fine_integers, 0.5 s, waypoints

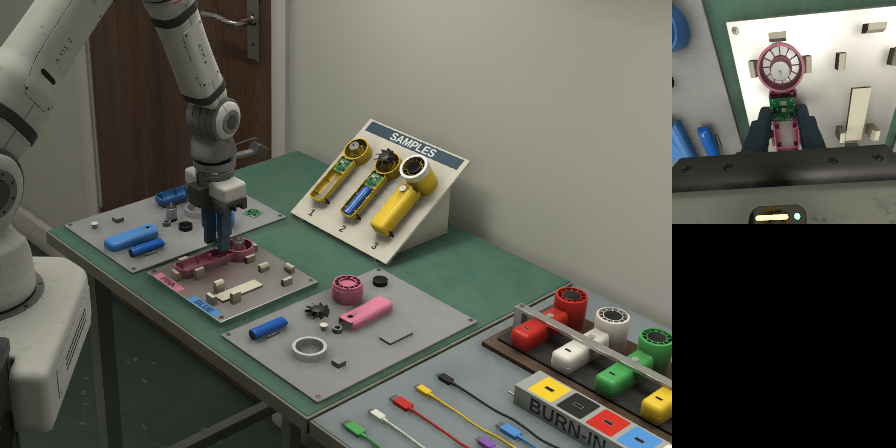R 452 -276 53, 0 0 -100, -74 -67 0, 28. Base. Camera -1230 -451 942, 89 -1 -45, 0 -100 2
45175,-27576,5299,28655,-12769,-2,2808,0,0,0

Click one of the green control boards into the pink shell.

45175,-27576,4899,28727,-12640,83,2324,44,0,1
